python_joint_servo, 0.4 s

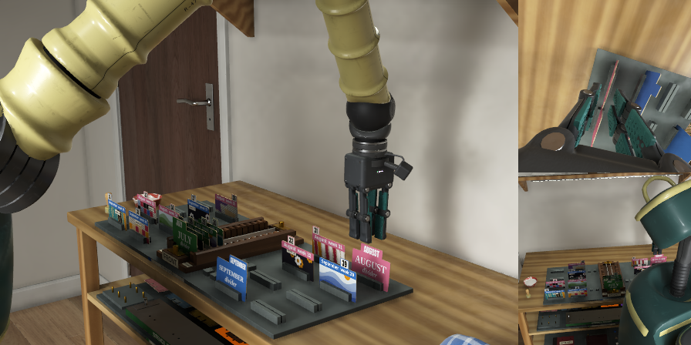R joints 144 31 -2 106 -38 -40 -59, 692 -451 112, 0 1 -100, -93 36 0, 24. Torso joints 603. Camera -486 -1029 541, 80 56 -24, 57 -82 -2
arm.servo_j([2.516, 0.538, -0.027, 1.844, -0.656, -0.703, -1.033])
arm.gripper.move(0.024)
torso.move(0.603)

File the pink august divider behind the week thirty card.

arm.servo_j([2.517, 0.533, -0.032, 1.852, -0.659, -0.692, -1.028])
